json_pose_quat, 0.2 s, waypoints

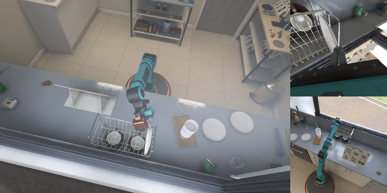R 838 163 389, 43 53 -73, -28 85 45, 4. Base. Camera 1196 179 1329, -51 -9 -86, -27 96 6
{"arm": {"position": [0.838, 0.163, 0.389], "rotation": [0.256, -0.078, 0.926, 0.265], "gripper": 0.004}, "base": [0.000, 0.000, 0.000]}

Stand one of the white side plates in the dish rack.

{"arm": {"position": [0.838, 0.164, 0.387], "rotation": [0.253, -0.077, 0.928, 0.263], "gripper": 0.000}}
